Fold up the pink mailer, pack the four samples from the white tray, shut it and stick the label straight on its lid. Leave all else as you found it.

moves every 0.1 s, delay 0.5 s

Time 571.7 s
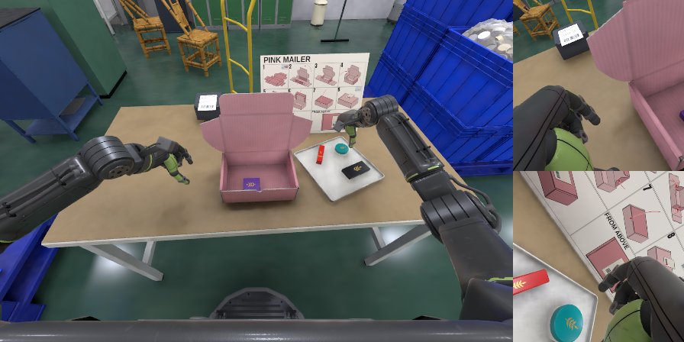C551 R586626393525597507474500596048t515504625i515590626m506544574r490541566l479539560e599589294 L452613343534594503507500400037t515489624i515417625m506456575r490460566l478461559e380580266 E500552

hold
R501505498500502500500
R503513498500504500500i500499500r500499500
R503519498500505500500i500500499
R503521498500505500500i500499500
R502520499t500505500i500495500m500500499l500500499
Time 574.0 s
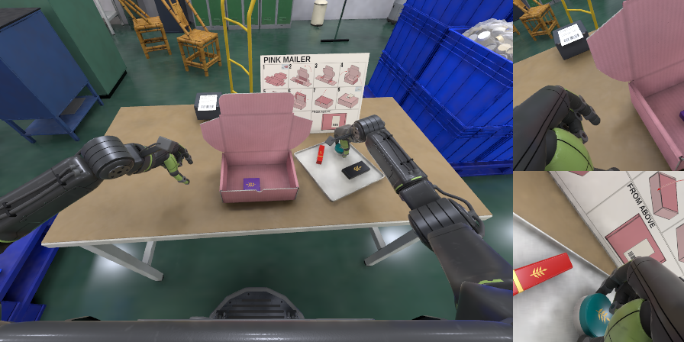C551 R587642392526597504482501598031t515515625i515577626m506544575r490540566l479539559e595594293 L452613343534594503507500400037t515489624i515417625m506456575r490460566l478461559e380580266 E500552

Ri501483497m500500497r500500497l501501498
Ri502483497m500500497r500500497l500501498
hold
Rm500500497r500501497l500500498
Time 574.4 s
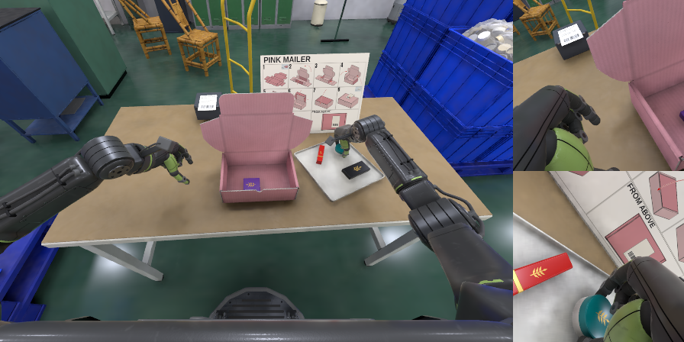C551 R587642392526597504482501598029t515515624i516574625m506544571r490540563l479539557e595594293 L452613343534594503507500400037t515489624i515417625m506456575r490460566l478461559e380580266 E500552

hold
Rm500500497l500501498
hold
Rm500501498r499501499l500501499
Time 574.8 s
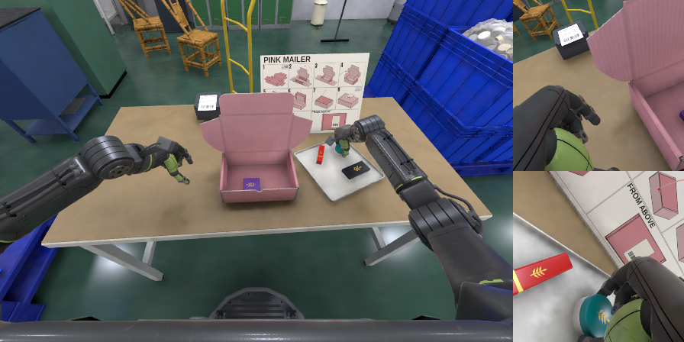C551 R587642392526597504482501598029t515516624i514575625m506544567r490540559l479540554e595594293 L452613343534594503507500400037t515489625i515417625m506456575r490460566l478461559e380580266 E500552

R500497499
R500487499
R500476499i503482496r500502499
R500465499
R500459498500499500500
R497459493500495500500
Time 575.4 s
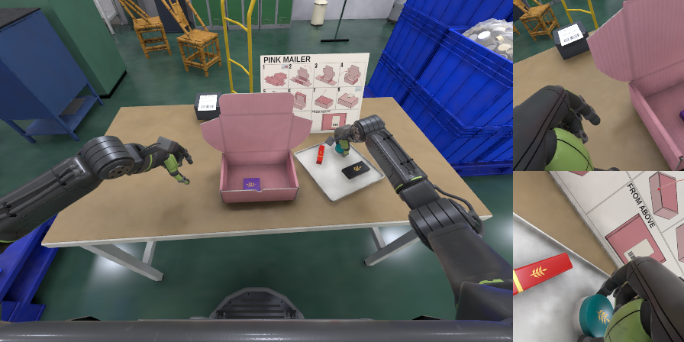C551 R587642392526597504482501598029t515516624i514575625m506544563r490541557l478542552e595594293 L452613343534594503507500400037t515489624i515417625m506456575r490460566l478461559e380580266 E500552

R492464487500490500500
R488475481500486500500
R486487477500483500500
R485494475500481501500
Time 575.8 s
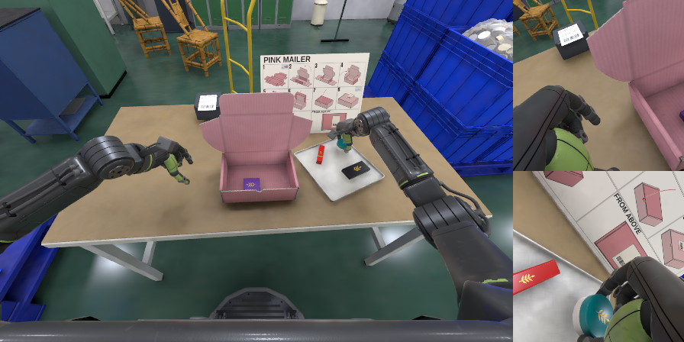C551 R587630392526597505482500598029t515515624i515574625m506545563r490543555l478542551e598590293 L452613343534594503507500400037t515489624i515417625m506456575r490460566l478461559e380580266 E500552

R485496476500481501500e515499486
R485497477500482500500
R485498476500482500500
R485498476500482501500
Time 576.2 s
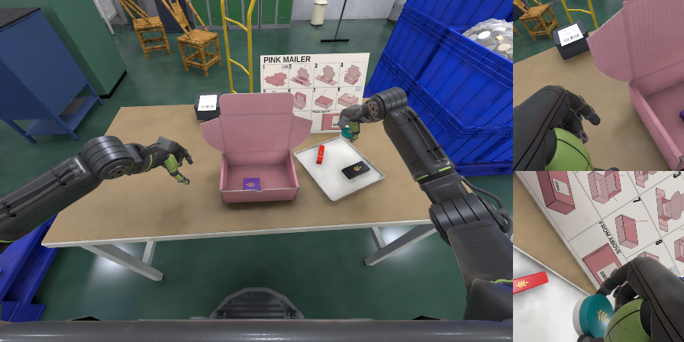C551 R584618388525596508469500595029t515515624i515574625m506545563r490543555l478542551e603588291 L452613343534594503507500400037t515489624i515417625m506456575r490460566l478461559e380580266 E500552

R485498478499482501500
R484497479499482500500
R483498480500482500500
R481498482500482501500
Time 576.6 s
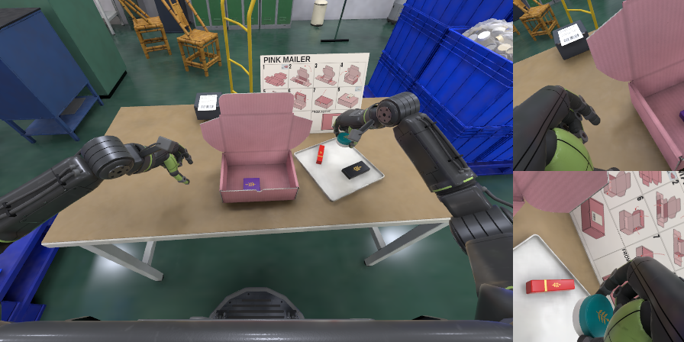C551 R577616378522596515444500583029t515515624i515574625m506545563r490543555l478542551e609588285 L452613343534594503507500400037t515489624i515417625m506456575r490460566l478461559e380580266 E500552

R480497484500482501500
R479498485500482500500
R478498488500482500500
R476498491500481500500
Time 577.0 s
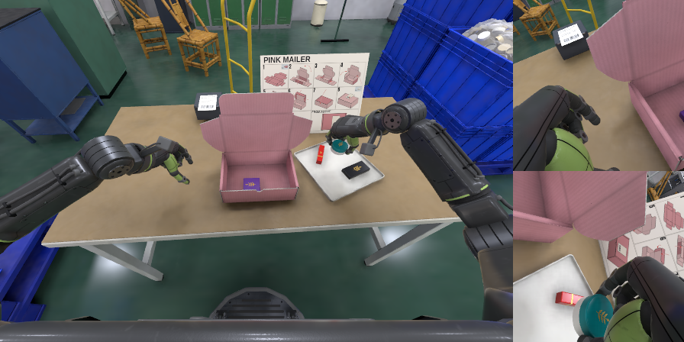C551 R570615368517597520423500564029t515515624i515574625m506545563r490543555l478542551e613588281 L452613343534594503507500400037t515489624i515417625m506456575r490460566l478461559e380580266 E500552

R474499493500481500500
R470499494500482500500
R466499496500483500500
R459500499499485500500
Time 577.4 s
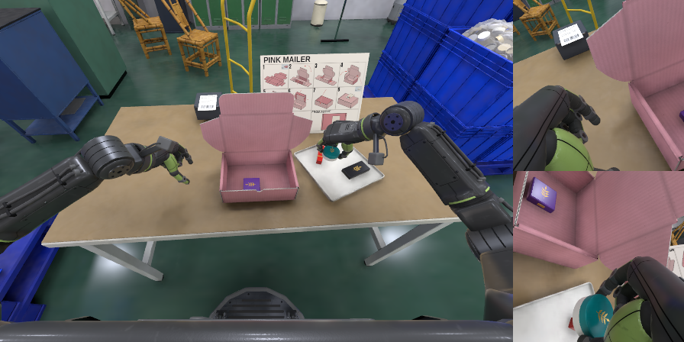C551 R561615361511597524409500540029t515515624i515574625m506545563r490543555l478542551e613588280 L452613343534594503507500400037t515489624i515417625m506456575r490460566l478461559e380580266 E500552

R453500502499488501500
R450500505500493501500
R449500508501497500500
R450500509
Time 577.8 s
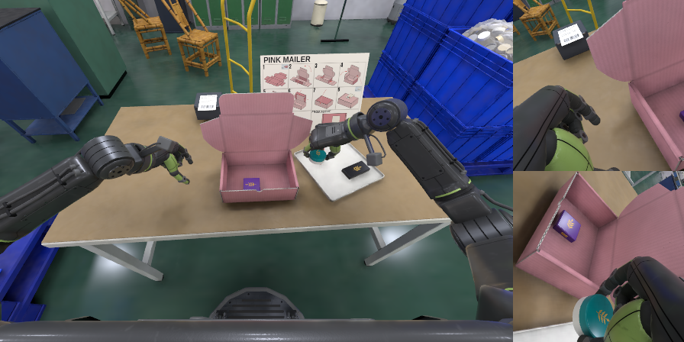C551 R547615358503597526400500510029t515515624i515574625m506545563r490543555l478542551e606590287 L452613343534594503507500400037t515489624i515417625m506456575r490460566l478461559e380580266 E500552

R451502508
R457509507
R466517506
R481526503
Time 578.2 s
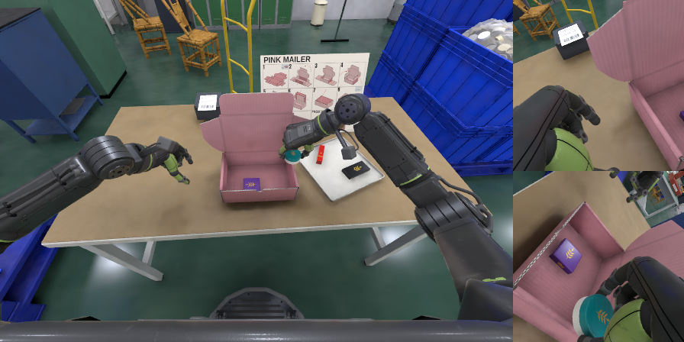C551 R528616360498597525400500495029t515515624i515574625m506545563r490543555l478542551e595591295 L452613343534594503507500400037t515489624i515417625m506456575r490460566l478461559e381580266 E500552

R495532500
R501532499
R502529499
R502524499
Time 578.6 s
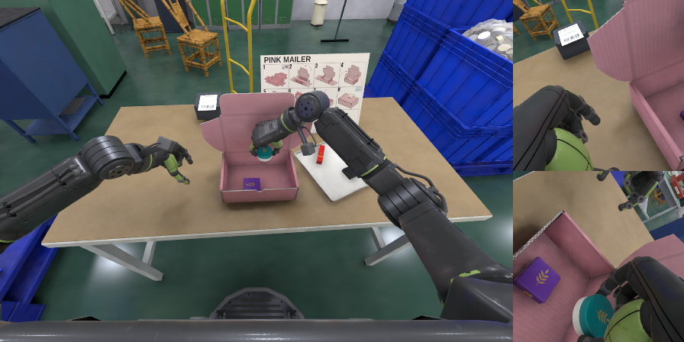C551 R507618364499597525400500494029t515515624i515574625m506545563r490543555l478542551e580591303 L453613343534594503507500400037t515489624i515417625m506456575r490460566l478461559e381580266 E500552

R501518498
R500513499
R501510499
R501505499
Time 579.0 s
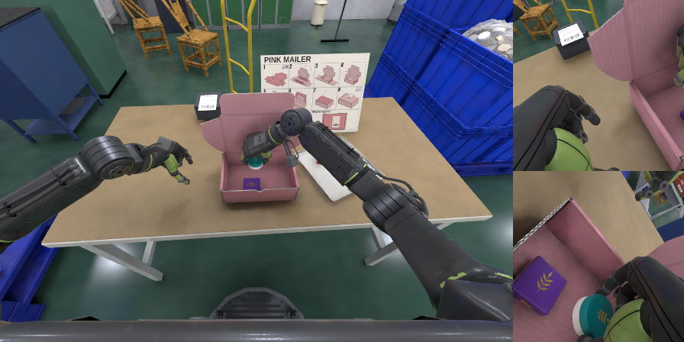C551 R502631365499597526400500494029t515515624i515574625m506545563r490543555l478542551e575595301 L453613343534594503507500400037t515489624i515417625m506456575r490460566l478461559e381580266 E500552

hold
hold
hold
hold
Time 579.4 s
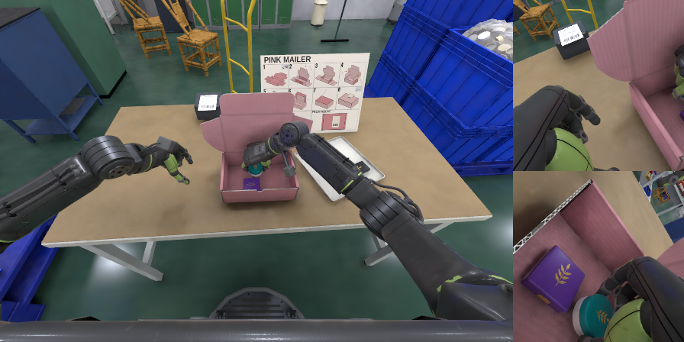C551 R502640365499597526400500494029t515515624i515574625m506545563r490543555l478542551e574598299 L453613343534594503507500400037t515489624i515417625m506456575r490460566l478461559e381580266 E500552

hold
R502498499
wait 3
Rt501509499i501491499
Rt500501500i500499500
